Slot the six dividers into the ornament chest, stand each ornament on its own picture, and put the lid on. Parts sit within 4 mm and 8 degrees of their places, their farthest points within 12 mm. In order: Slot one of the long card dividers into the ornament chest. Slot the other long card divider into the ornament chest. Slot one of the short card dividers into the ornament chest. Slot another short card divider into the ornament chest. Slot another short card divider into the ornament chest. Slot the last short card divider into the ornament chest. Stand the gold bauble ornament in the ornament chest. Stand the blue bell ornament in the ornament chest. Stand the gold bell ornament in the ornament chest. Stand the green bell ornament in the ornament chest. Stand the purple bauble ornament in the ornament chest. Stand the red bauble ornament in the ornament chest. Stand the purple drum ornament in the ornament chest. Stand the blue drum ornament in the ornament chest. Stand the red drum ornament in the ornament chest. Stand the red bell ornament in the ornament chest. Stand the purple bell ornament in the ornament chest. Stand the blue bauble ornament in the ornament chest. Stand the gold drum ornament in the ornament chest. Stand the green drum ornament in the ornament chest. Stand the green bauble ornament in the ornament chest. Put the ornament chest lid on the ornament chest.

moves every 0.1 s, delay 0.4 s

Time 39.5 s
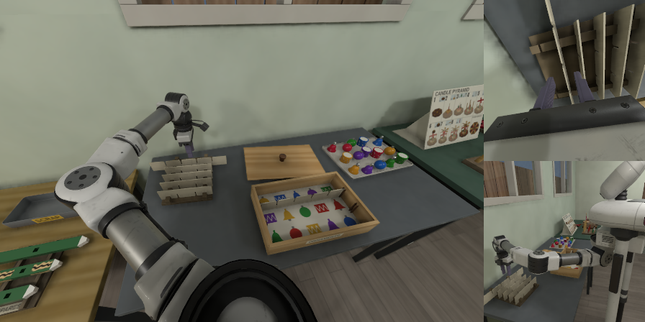C544 R440620389500600500514500401036e423567300

R494524499
R498518500500500500488
R500511500
R500507500
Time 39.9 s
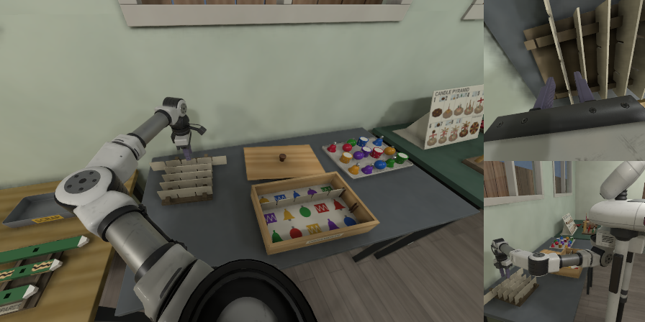C544 R436625388500600500514500401036e422570299

hold
hold
R500499500500500501487
hold
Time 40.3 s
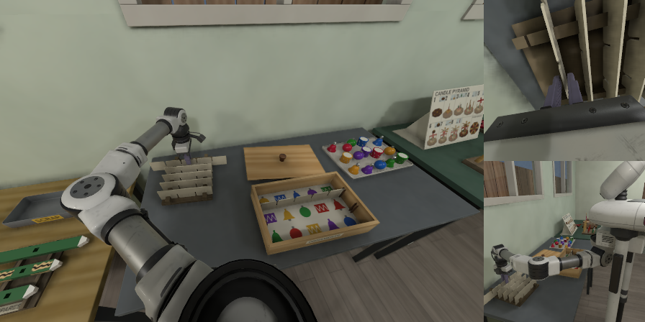C544 R434634388500600500514500401013e421574299

R500500500500500500500
hold
hold
hold
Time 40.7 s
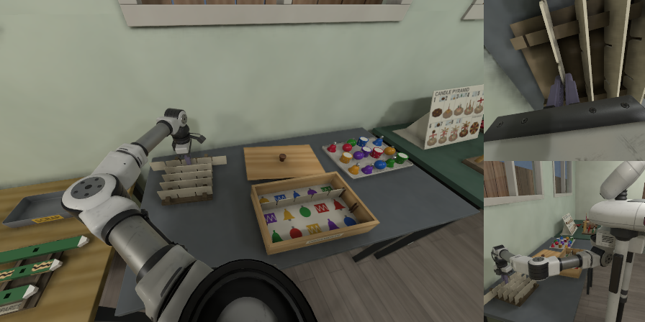C544 R434634388500600500514500401003e421574299

R500491500
R501480500
R501464499
R505454498
